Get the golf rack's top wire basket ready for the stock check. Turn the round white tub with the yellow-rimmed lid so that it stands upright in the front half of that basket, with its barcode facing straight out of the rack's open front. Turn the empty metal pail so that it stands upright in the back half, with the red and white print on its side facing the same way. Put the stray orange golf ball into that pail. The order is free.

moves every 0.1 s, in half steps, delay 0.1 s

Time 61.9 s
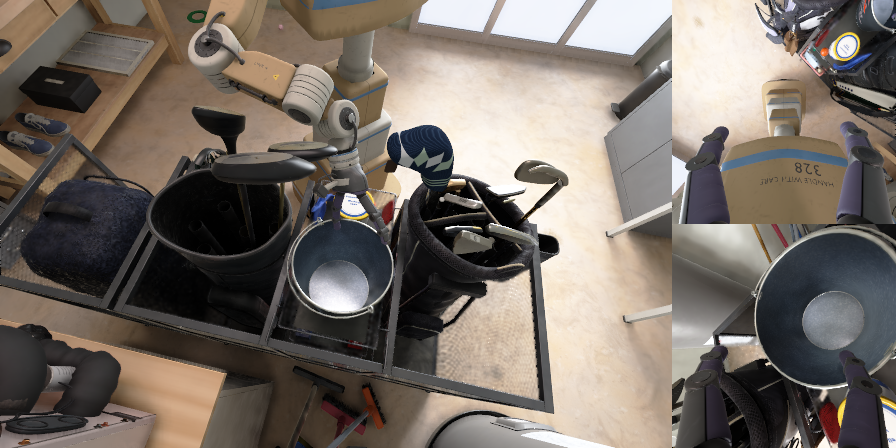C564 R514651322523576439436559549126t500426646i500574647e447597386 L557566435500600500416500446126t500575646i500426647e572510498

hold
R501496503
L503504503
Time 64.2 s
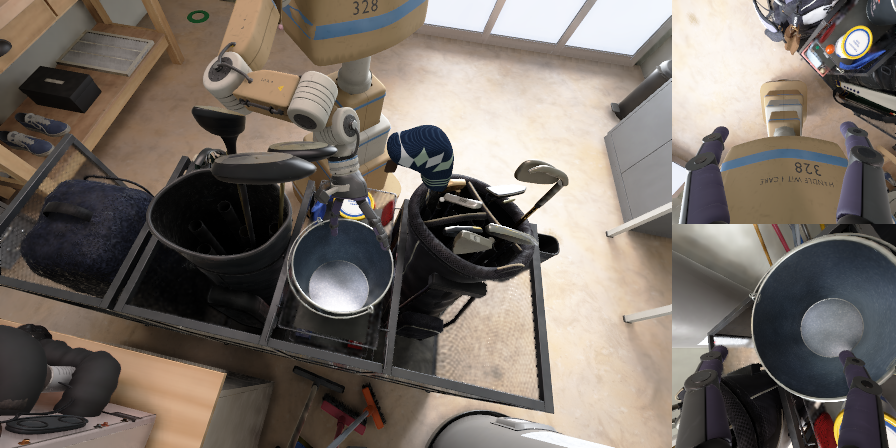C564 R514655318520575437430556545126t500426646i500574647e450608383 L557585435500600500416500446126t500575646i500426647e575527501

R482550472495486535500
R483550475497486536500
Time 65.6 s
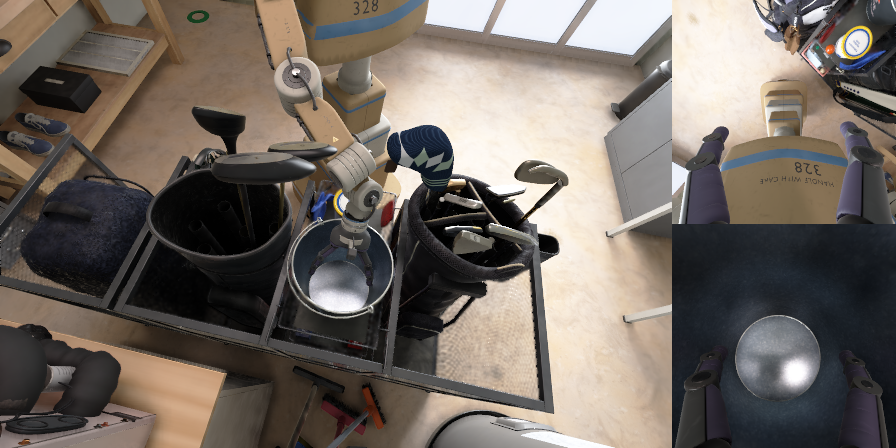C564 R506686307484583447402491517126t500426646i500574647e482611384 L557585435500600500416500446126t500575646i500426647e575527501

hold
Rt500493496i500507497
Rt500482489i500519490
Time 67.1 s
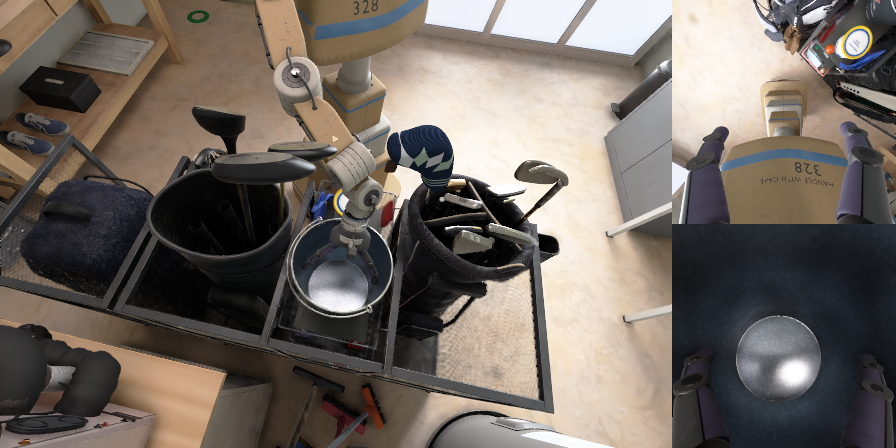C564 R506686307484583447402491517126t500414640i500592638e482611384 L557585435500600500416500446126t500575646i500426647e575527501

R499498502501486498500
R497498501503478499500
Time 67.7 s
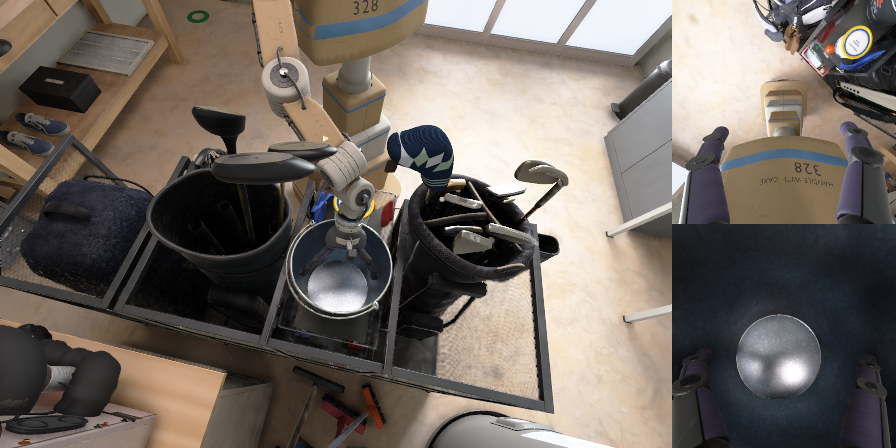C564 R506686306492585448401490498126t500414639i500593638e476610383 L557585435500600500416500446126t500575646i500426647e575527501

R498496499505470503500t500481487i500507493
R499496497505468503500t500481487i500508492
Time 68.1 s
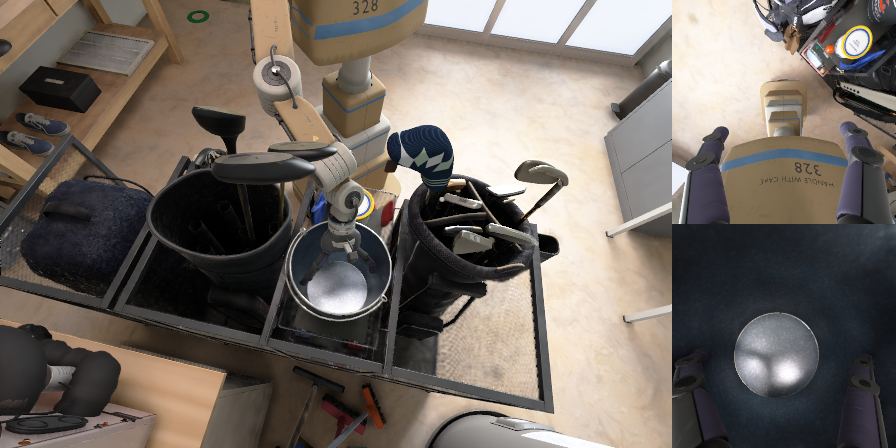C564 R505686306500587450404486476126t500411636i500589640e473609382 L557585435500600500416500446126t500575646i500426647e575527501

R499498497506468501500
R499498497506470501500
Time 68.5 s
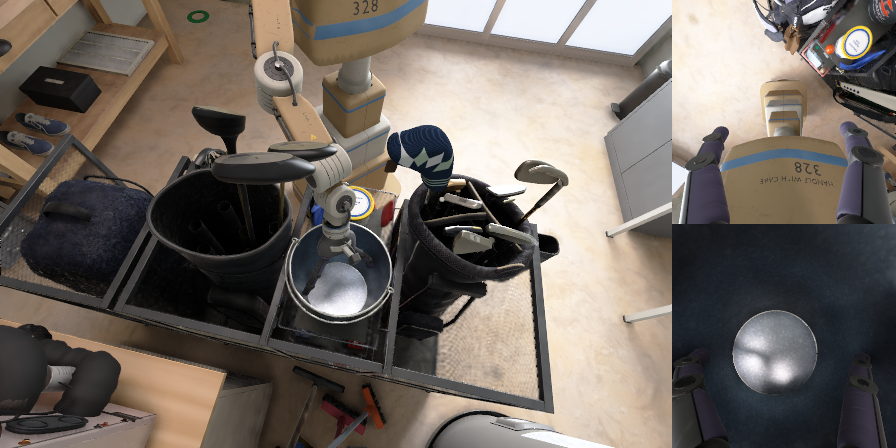C564 R505686304507588454412484456126t500410636i500588641e473606381 L557585435500600500416500446126t500575646i500426647e575527501

R499498502504480500500
R503498503503488499500
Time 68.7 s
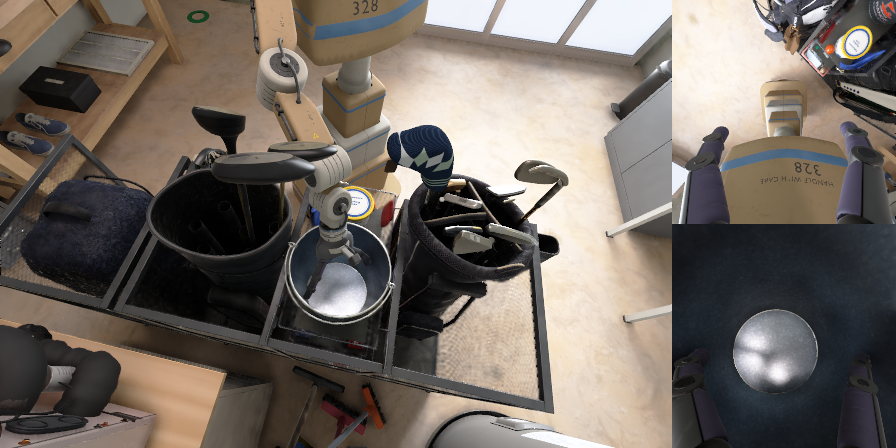C564 R504686304510589456416484448126t500410636i500588641e475604381 L557585435500600500416500446126t500575646i500426647e575527501

hold
hold
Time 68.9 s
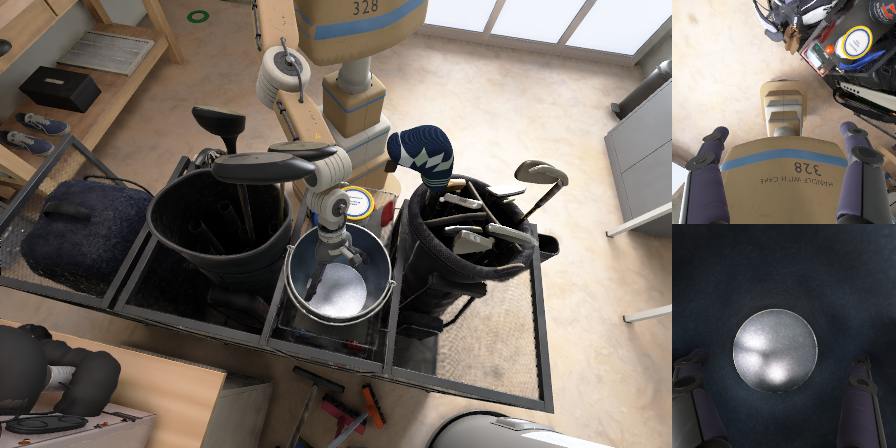C564 R504686304511590457419483444126t500410636i500587641e475604381 L557585435500600500416500446126t500575646i500426647e575527500

hold
R502496505t500508506i500485505
R502494505501500498500t500522510i500482505
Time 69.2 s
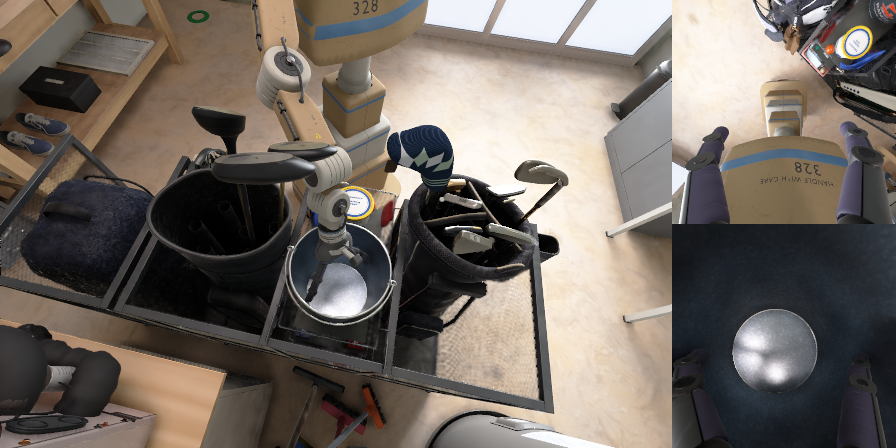C564 R505686304511590457419483444126t500410636i500587641e475604381 L557585435500600500416500446126t500575646i500426647e575527501

R502494505500502500500t500521510
R499490506e504490500
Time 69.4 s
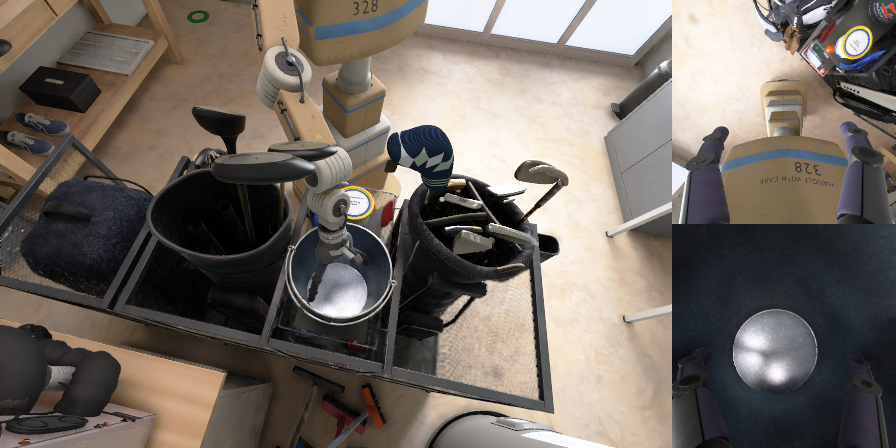C564 R505686304512590457419484444126t500417640i500576646e475604381 L557585435500600500416500446126t500575646i500426647e575527501

R501486507497502501500t500505501i500496500
R500484509495504502500
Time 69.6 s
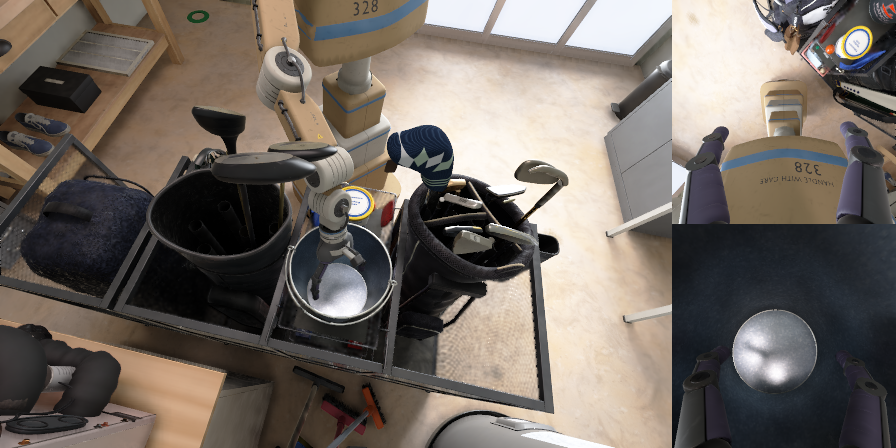C564 R505685303511590457418483445123t500430646i500569646e475603381 L557585435500600500416500446126t500575646i500426647e575527501

R499472511488510503500t500499501i500498501
R498456514480516504500t500513504i500477504e465466495
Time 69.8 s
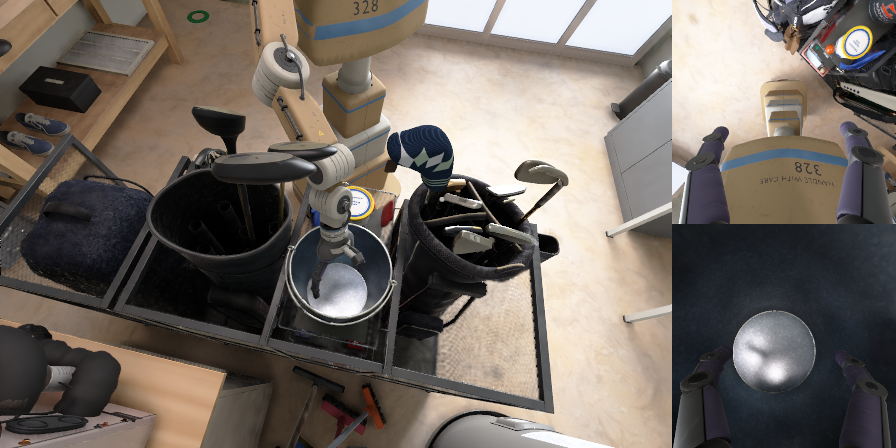C564 R505684304510589455418482446119t500432646i500567646e474601381 L557585435500600500416500446126t500575646i500426647e575527501

R494442522476520500500t500501500i500501500
R491440529476522491500t500508502i500487502
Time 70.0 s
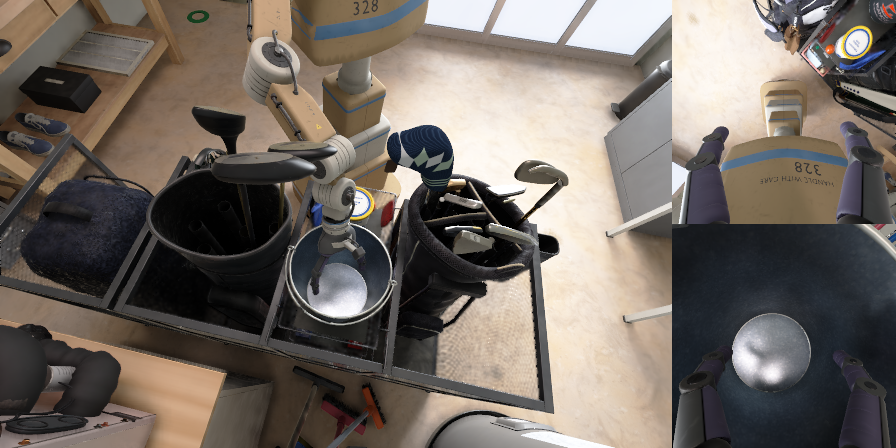C564 R505680305506586449415477452113t500433647i500563648e469597380 L557585435500600500416500446126t500575646i500426647e575527501

R492442536474520484500t500494497i500511497
R492448540476520480500
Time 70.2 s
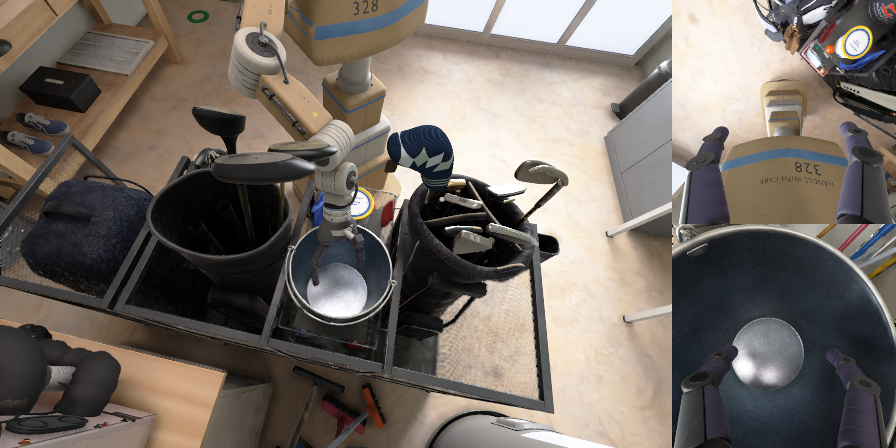C564 R504674307503581441411475461106t500437648i500559649e462594380 L557585435500600500416500446126t500575646i500426647e575527501

R494452541479520475500t500495498
R496456542481518474500
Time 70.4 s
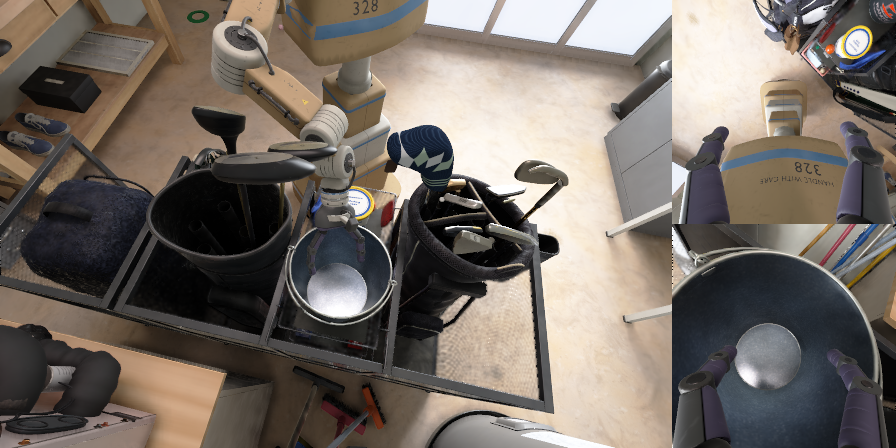C564 R503668311504575434407479470112t500434646i500563648e455592381 L557585435500600500416500446126t500575646i500426647e575527501

R499460544484516473500
R503464546487518472500
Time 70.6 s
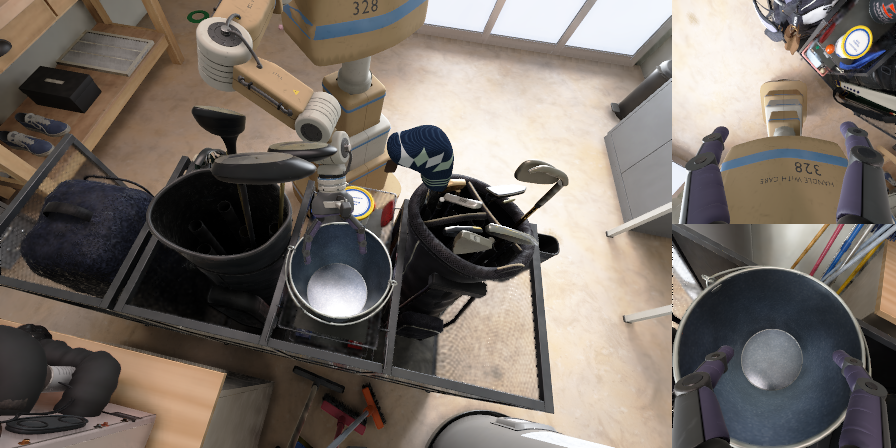C564 R502664315507569428404486478117t500433646i500566647e449591382 L557585435500600500416500446126t500575646i500426647e575527501

R505468546487518470500
R507472547489518471500
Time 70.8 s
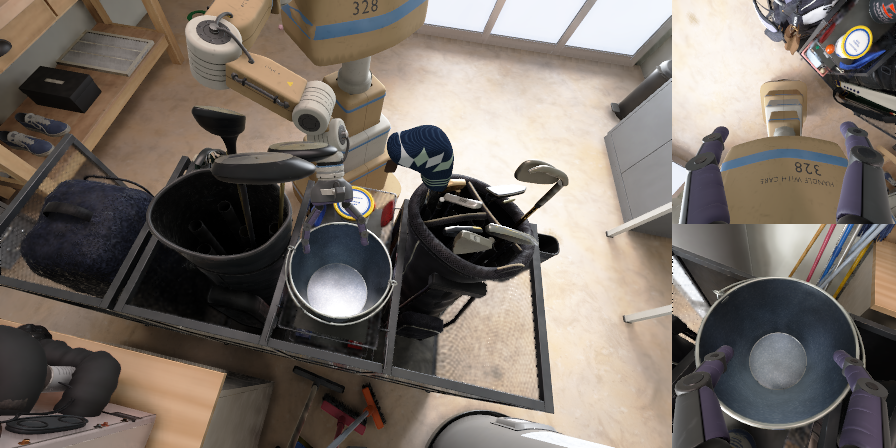C564 R502660319509564424401496484118t500433646i500567646e446591383 L557585435500600500416500446126t500575646i500426647e575527501

R508478539494514475500
R507484532496512480500
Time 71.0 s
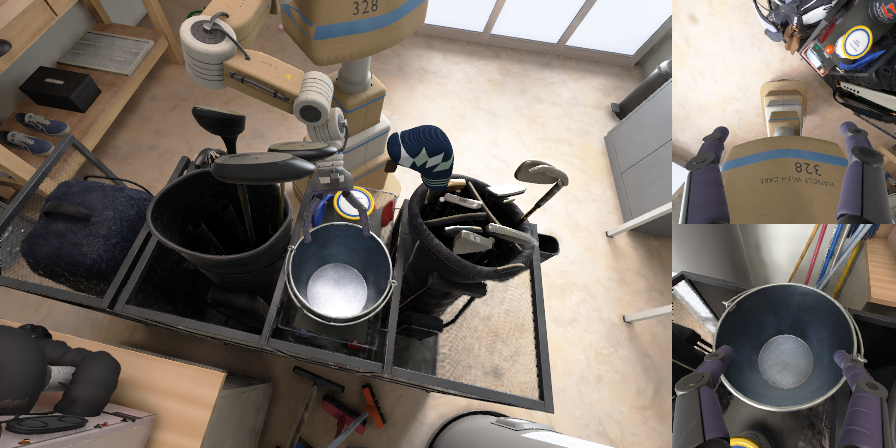C564 R503657324511560421401506491118t500433646i500567646e444592383 L557585435500600500416500446126t500575646i500426647e575527501

R504490520
R503494508499502497500
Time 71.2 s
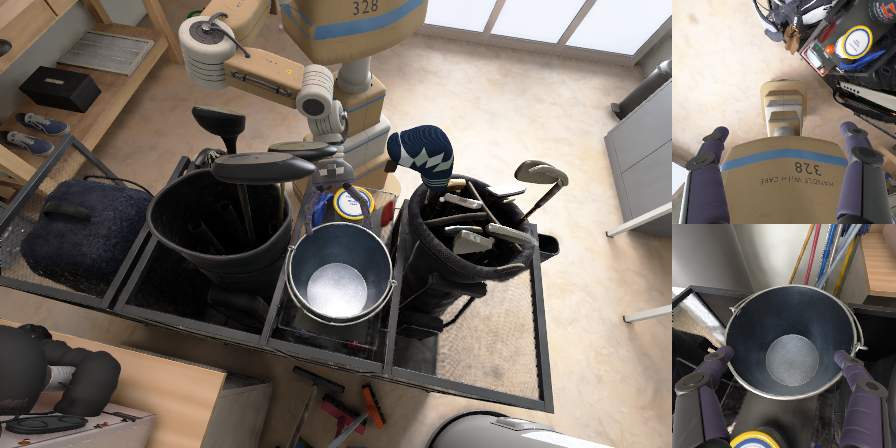C564 R504655327512558419401514495118t500433646i500567646e444592383 L557585435500600500416500446126t500575646i500426647e575527501

hold
hold
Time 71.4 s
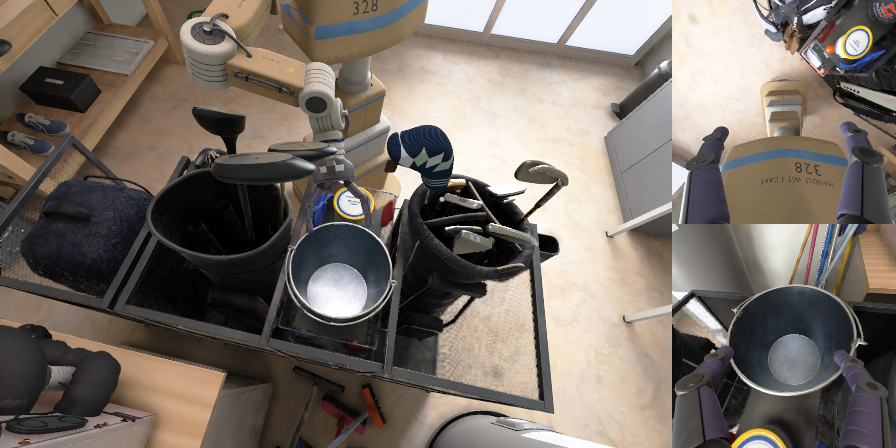C564 R504655327512557419401515496118t500433646i500567646e444592383 L557585435500600500416500446126t500575646i500426647e575527501

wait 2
R502494505
R503494508
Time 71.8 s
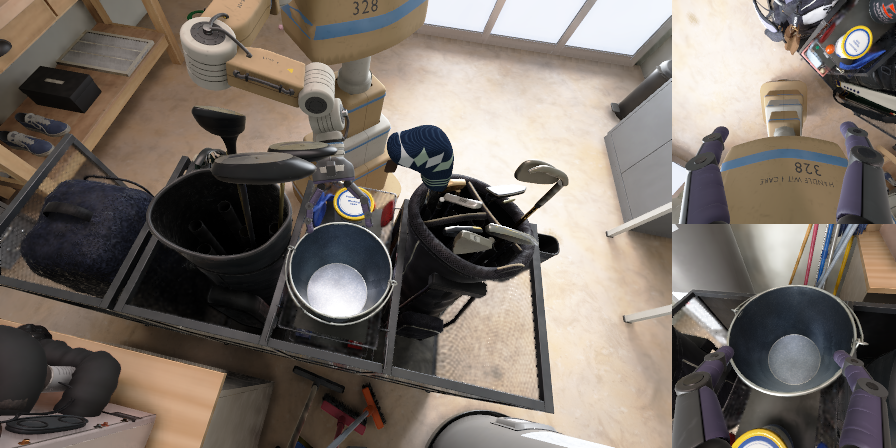C564 R504655327512557419401515496118t500433646i500567646e444592383 L557585435500600500416500446126t500575646i500426647e575527501

R501494507
hold
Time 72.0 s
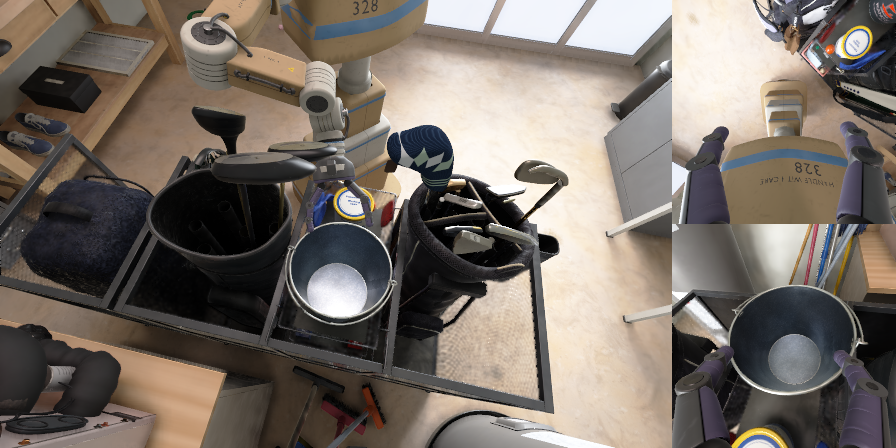C564 R504655328512557419401515496118t500433646i500567646e444592383 L557585435500600500416500446126t500575646i500426647e575527501

hold
hold
Re493520501
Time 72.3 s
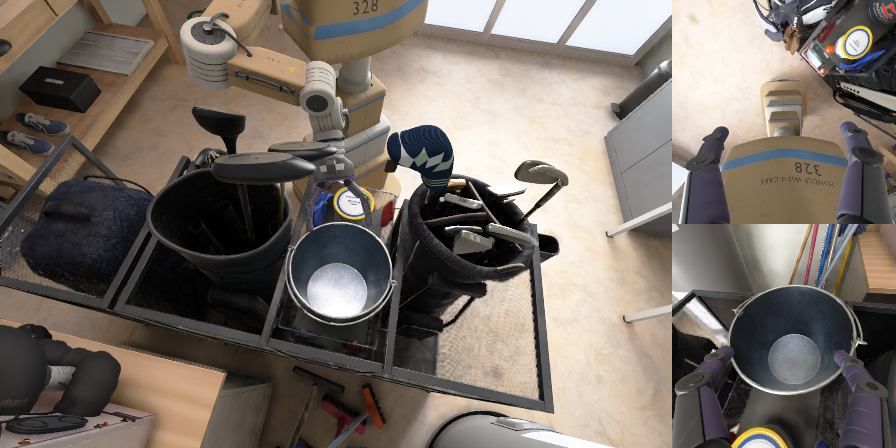C564 R504655328512557419401515496118t500433646i500567646e444592383 L557585435500600500416500446126t500575646i500426647e575527501

R503496503e489540504
Re487550505
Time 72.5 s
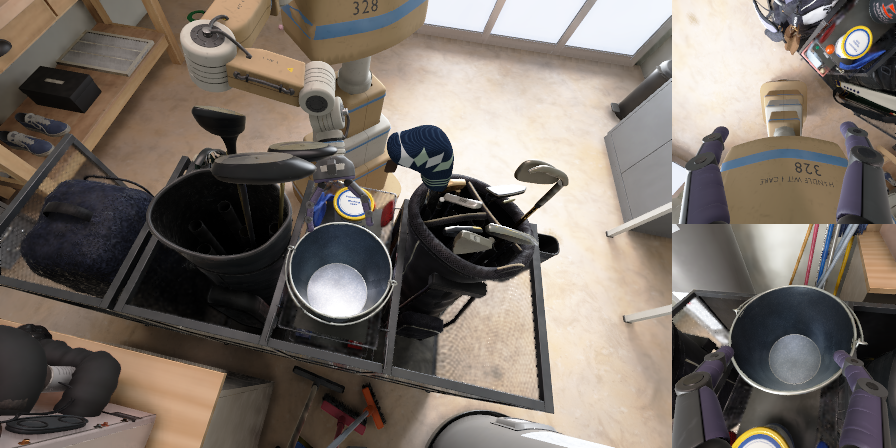C564 R504655328512558419401515496118t500433646i500567646e444594383 L557585435500600500416500446126t500575646i500426647e575527501

Re488554508
Re489556510
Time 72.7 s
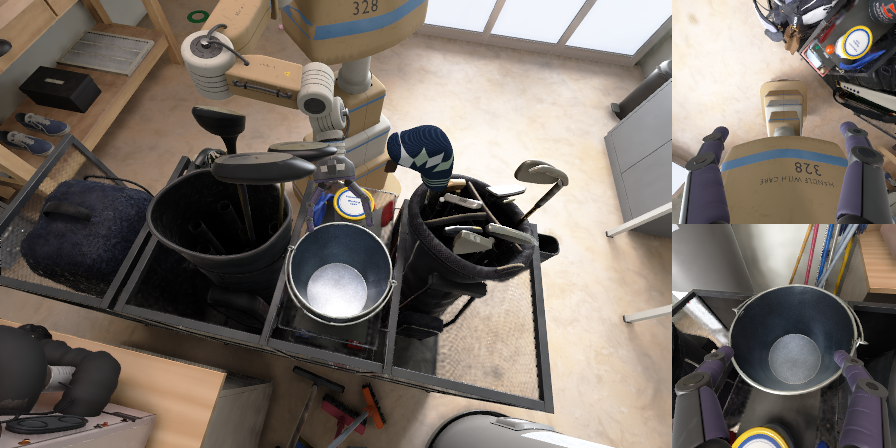C564 R504655328512558419401515496118t500433646i500567646e443599384 L557585435500600500416500446126t500575646i500426647e575527501

R500496504e492556512
Re496554514
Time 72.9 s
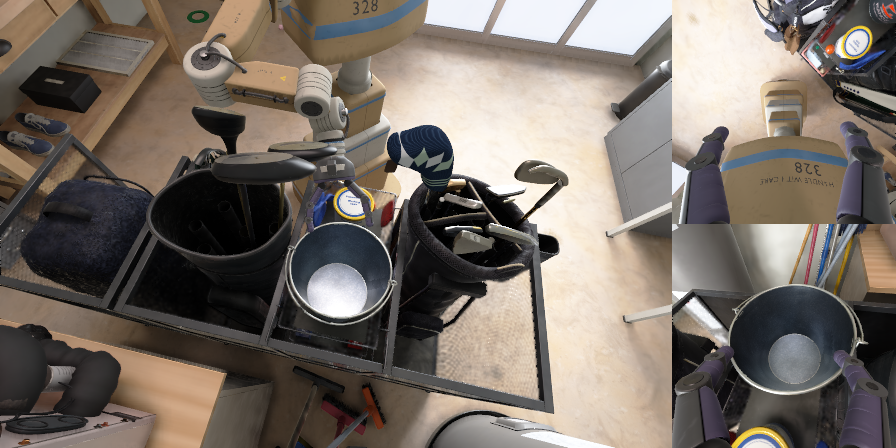C564 R504655328512558419401515496118t500433646i500567646e441607385 L557585435500600500416500446126t500575646i500426647e575527501

Re498556514
Re501554516
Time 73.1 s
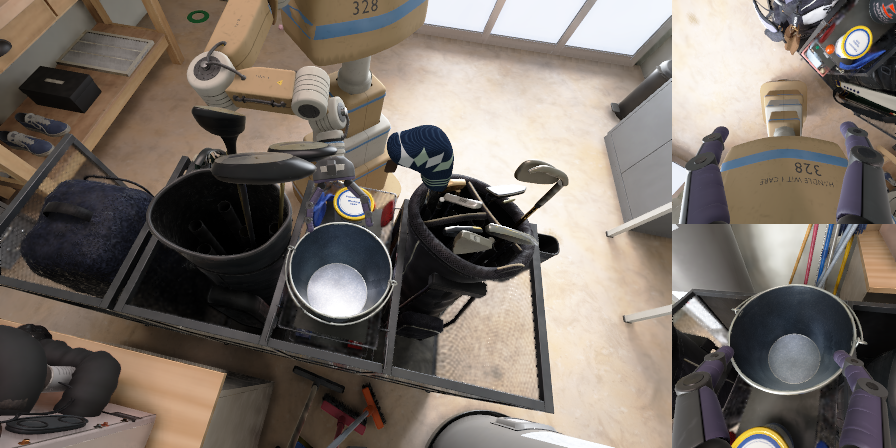C564 R504655328512558419401515496118t500433646i500567646e441610386 L557585435500600500416500446126t500575646i500426647e575527501

Re505556518
Re508558521
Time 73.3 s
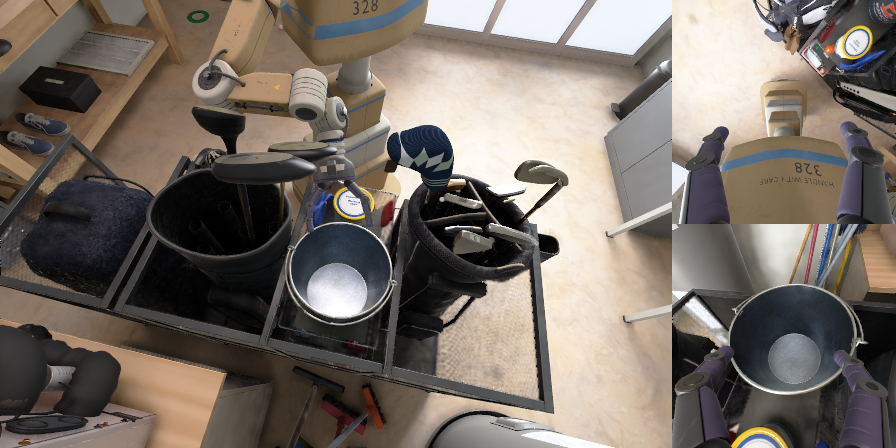C564 R504655328512558419401515496118t500433646i500567646e441616388 L557585435500600500416500446126t500575646i500426647e575527501

R500494504e511560525
Re514560526
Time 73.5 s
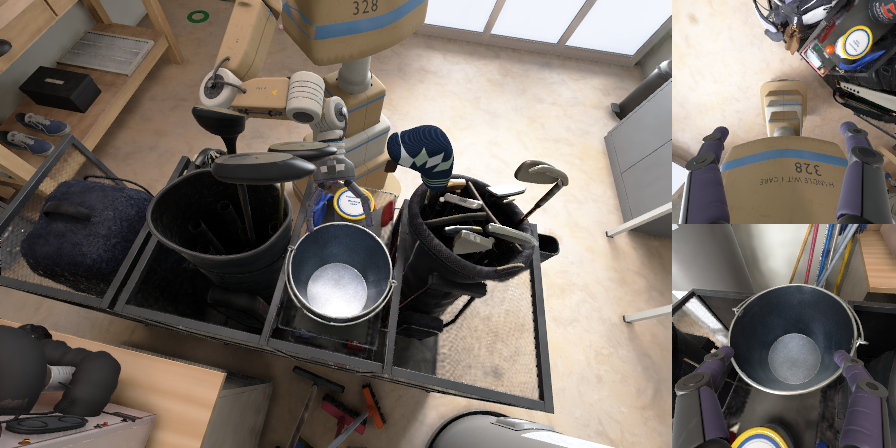C564 R504655328512558419401515495118t500433646i500567646e442622390 L557585435500600500416500446126t500575646i500426647e575527501

Re517562530
R500494504498502499500e519558531
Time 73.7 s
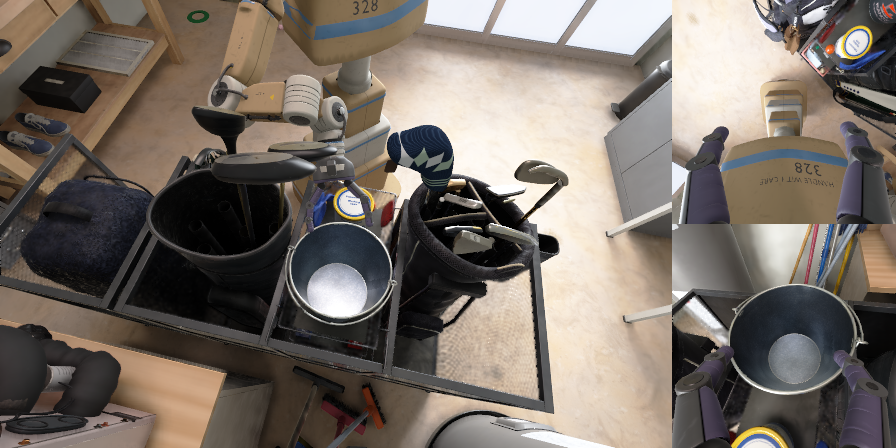C564 R504655328513558419401515495118t500433646i500567646e444628393 L557585435500600500416500446126t500575646i500426647e575527501

Re518554533
Re515548534
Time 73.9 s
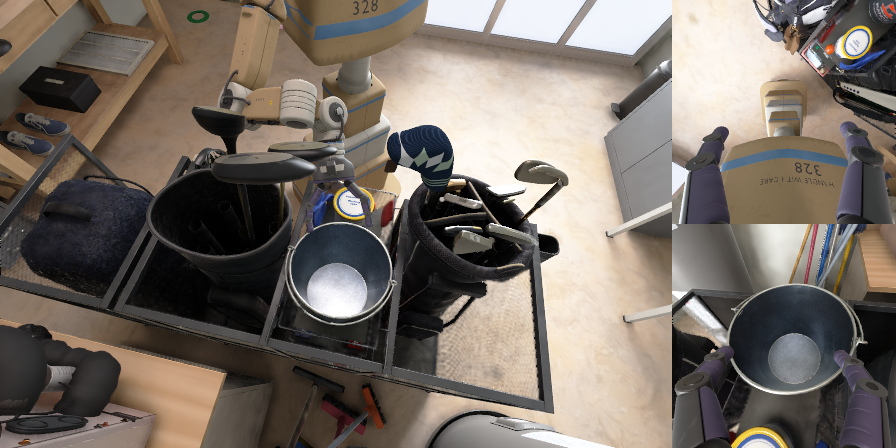C564 R504655328512558419401515496118t500433646i500567646e446635396 L557585435500600500416500446126t500575646i500426647e575527501

Re510538531
hold
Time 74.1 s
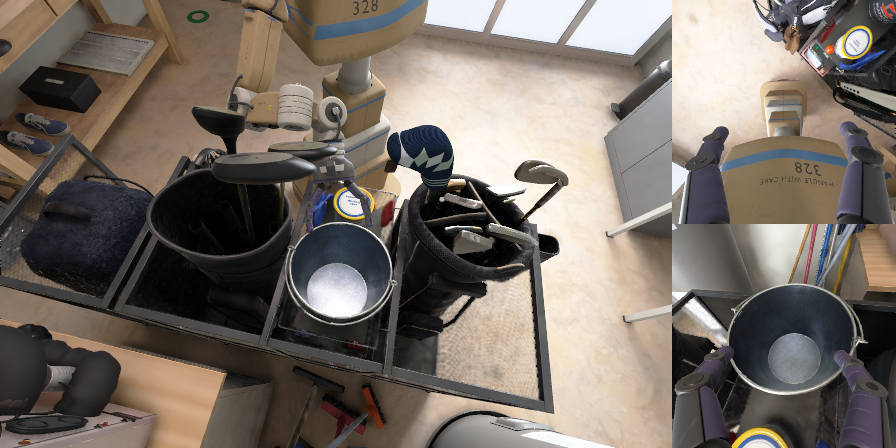C564 R504655328512558419401516496118t500433646i500567646e448641400 L557585435500600500416500446126t500575646i500426647e575527501

R500492504
hold
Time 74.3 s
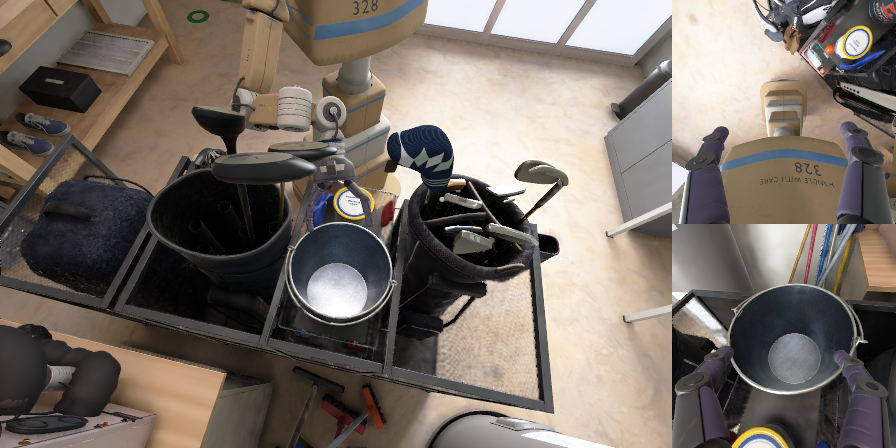C564 R504655328512558419401515496118t500433646i500567646e449643402 L557585435500600500416500446126t500575646i500426647e575527501

hold
hold
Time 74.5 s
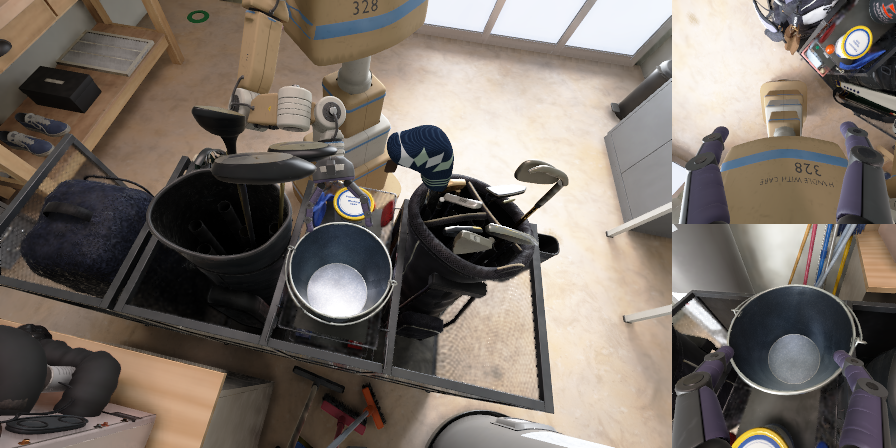C564 R504655328512557419401515496118t500433646i500567646e448643402 L557585435500600500416500446126t500575646i500426647e575527501

R508492517499506493500t500498500i500502500
R517492530500514487500
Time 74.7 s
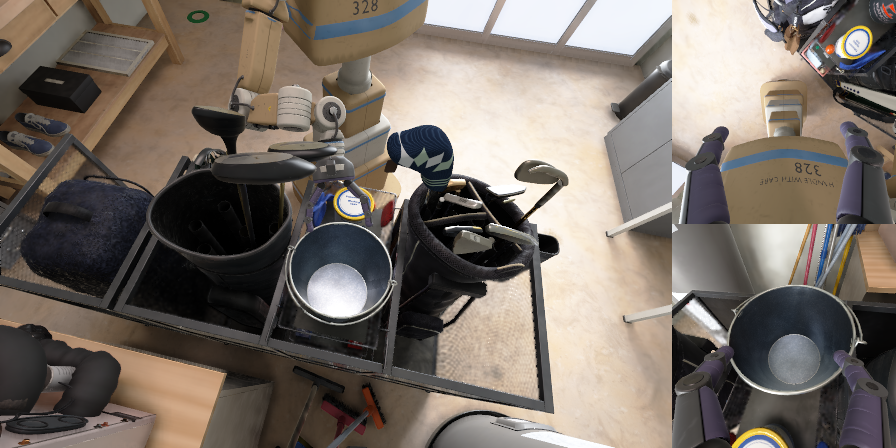C564 R504655328512557419401516497118t500432646i500567646e448643402 L557585435500600500416500446126t500575646i500426647e575527501

R525492540500522480500t500499500
R532494546500526476500
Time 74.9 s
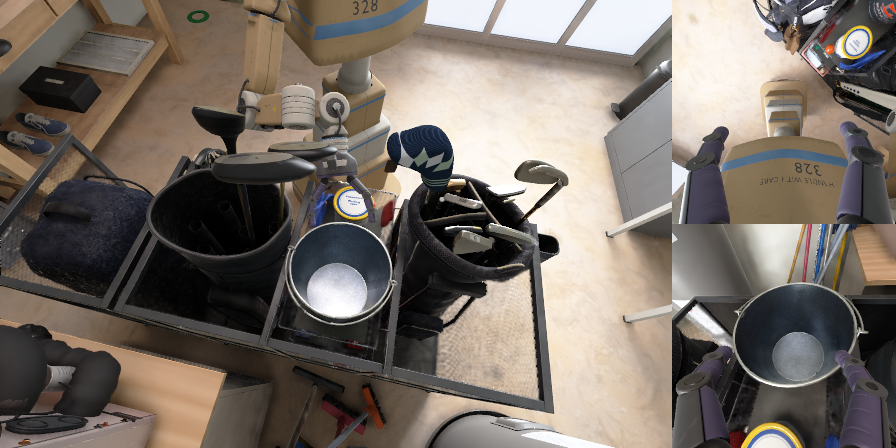C564 R506655331511557418402522502121t500431646i500569646e452646404 L557585435500600500416500446126t500575646i500426647e575527501

R534494546502526472500
R533496542505524471500
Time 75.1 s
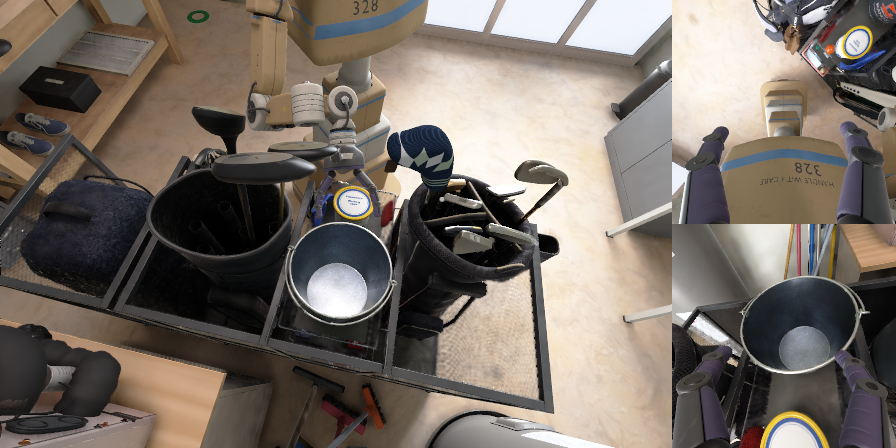C564 R510654336508556417406531512121t500431646i500569646e457650407 L557585435500600500416500446126t500575646i500426647e575527501

R537500539507524470500
R538502537509524471500
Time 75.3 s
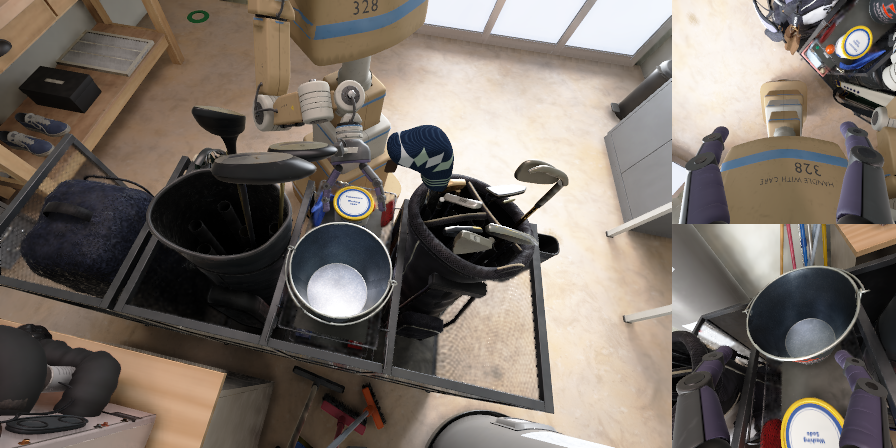C564 R513655340507557418411541521121t500431646i500569646e461652409 L557585435500600500416500446126t500575646i500426647e575527501

R538504533510522469500
R538506531512522470500
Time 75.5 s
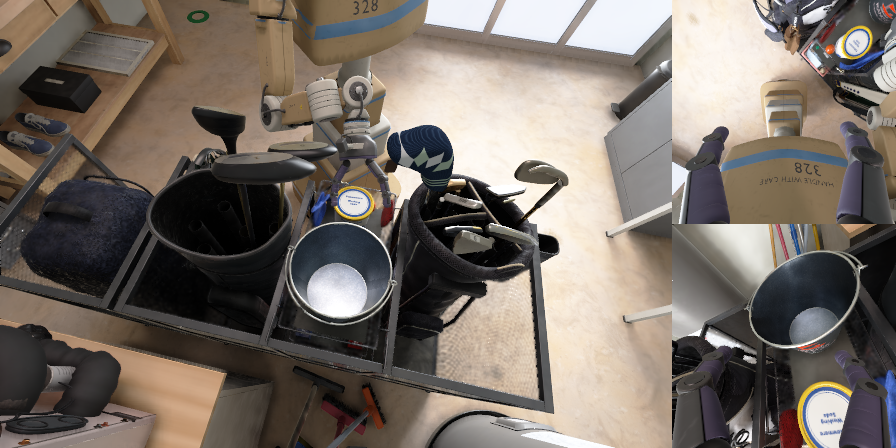C564 R517655343506559420418549530121t500431646i500569646e465653410 L557585435500600500416500446126t500575646i500426647e575527501

R538508528513524473500
R538510527514524475500
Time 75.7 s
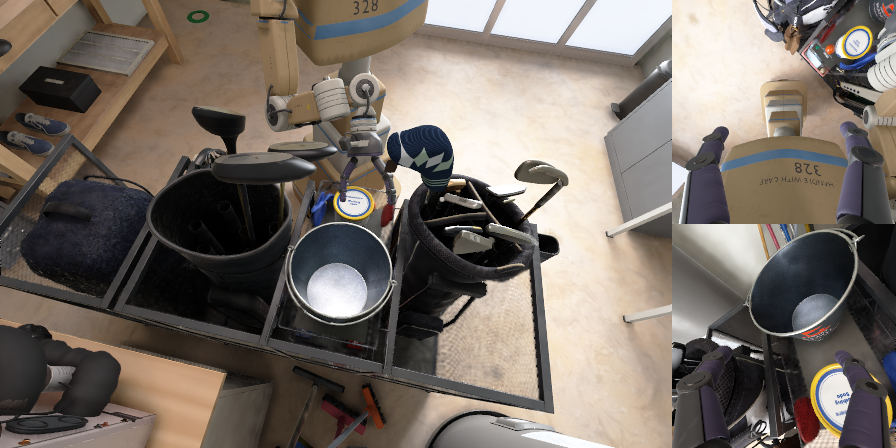C564 R521656346506562422427556539121t500431646i500569646e468654411 L557585435500600500416500446126t500575646i500426647e575527501

R537514524515526476500
R537518524515526476500
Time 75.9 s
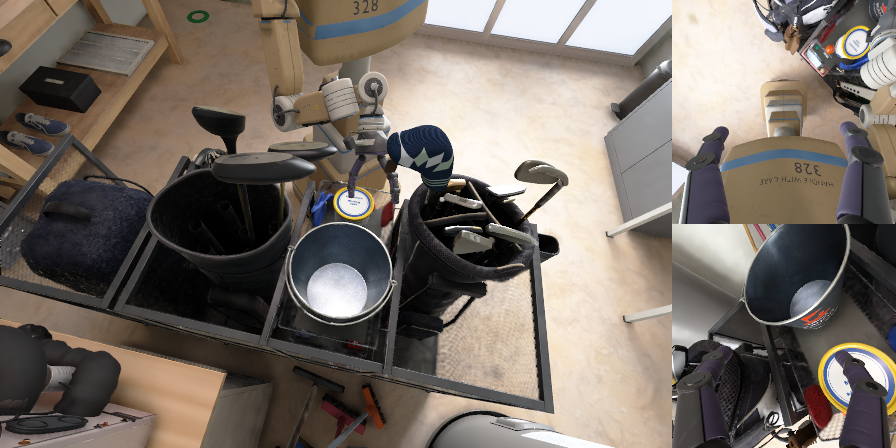C564 R526659349504567426439561551121t500431646i500569646e475653412 L557585435500600500416500446126t500575646i500426647e575527501

R536522521516526479500
R535524520517528482500
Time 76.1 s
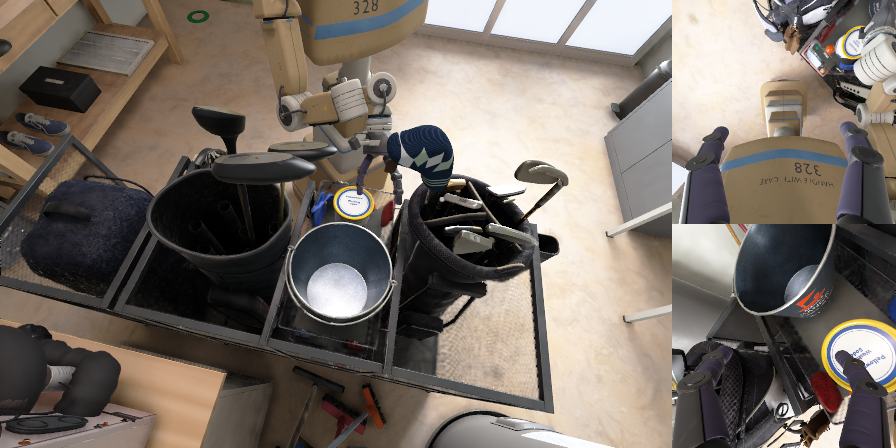C564 R529661351503570428447562558121t500431646i500569646e476653412 L557585435500600500416500446126t500575646i500426647e575527501

R535528520518528484500
R534534518519530487500
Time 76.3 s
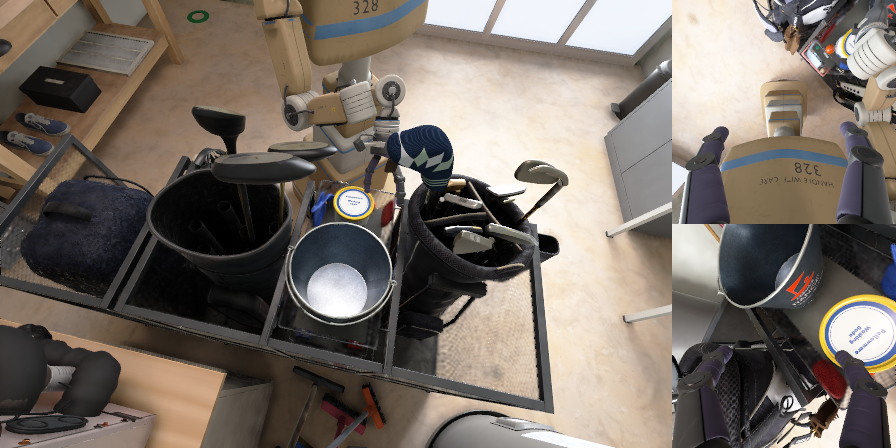C564 R533664353501574433458561567121t500431646i500569646e480652412 L557585435500600500416500446126t500575646i500426647e574527501

R530540516520530490500
R526546516520530494500
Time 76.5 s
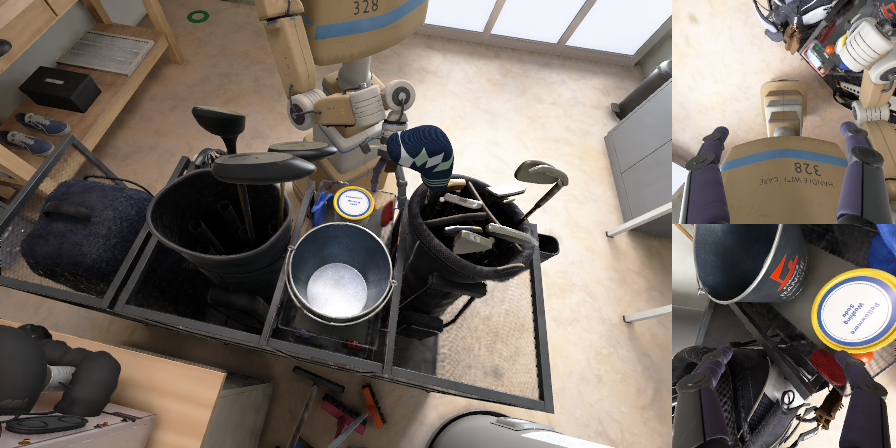C564 R536668355497579439468557575121t500431646i500569646e484651412 L557585435500600500416500446126t500575646i500426647e574527501

R517552515521532503500
R511554514521530507500
